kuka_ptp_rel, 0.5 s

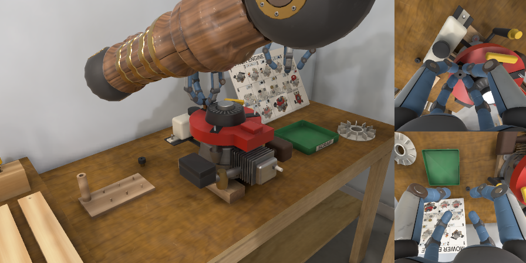R joints 53 104 -104 105 100 -73 -2, 675 -300 1052, 0 0 -100, 64 76 0, 65, tips 0 -42 178, 42 0 179, 0 42 179, -42 0 179. L joints 21 66 -74 90 65 -104 154, 709 11 982, 0 0 -100, 4 -100 0, 20, tips 0 20 177, 20 1 177, 1 -19 177, -19 0 176. Torso joints 376. Base. Camera -173 508 1373, 79 -41 -45, -48 -88 -4

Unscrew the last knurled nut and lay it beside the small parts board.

R: PTP_REL {A1 -0.10, A2 -0.08, A3 -0.07, A4 -0.14, A5 -0.03, A6 0.00, A7 -0.04}
R: GRIP(64.5)
L: PTP_REL {A1 0.62, A2 3.19, A3 -2.65, A4 -0.06, A5 3.77, A6 2.13, A7 -29.47}
L: GRIP(25.0)
L: SET_thumb({thumb_x 0.0, thumb_y 19.4, thumb_z 9.8})
L: SET_index({index_x 27.7, index_y 3.0, index_z 16.0})
L: SET_middle({middle_x 2.1, middle_y -26.5, middle_z 15.9})
L: SET_ring({ring_x -25.2, ring_y -3.1, ring_z 13.7})
